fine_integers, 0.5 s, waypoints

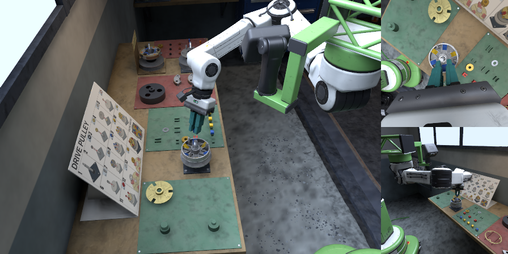R 690 211 165, -7 33 -94, 99 12 -3, 13. Base. Camera 109 757 914, 54 -49 -68, -70 -72 -4
69048,21078,16484,-18975,-21271,-3003,1303,0,0,0

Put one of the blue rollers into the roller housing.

68475,25258,12794,-22005,-18435,-3560,766,2,-3,2
